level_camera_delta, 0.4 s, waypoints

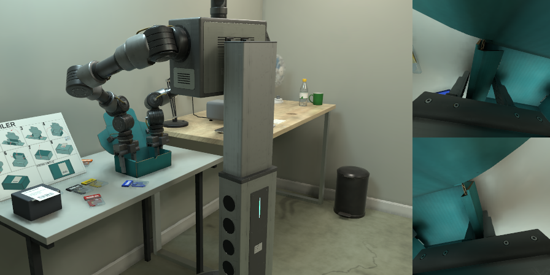R -231 547 1727, 7 100 -5, 62 0 78, 9. L -350 541 1573, 7 100 -5, 62 -1 79, 52. Base. Camera 568, 0 25 97, 100 0 0

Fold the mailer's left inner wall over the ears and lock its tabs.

R500504499499500500498 L492497490500500500458 B500500500
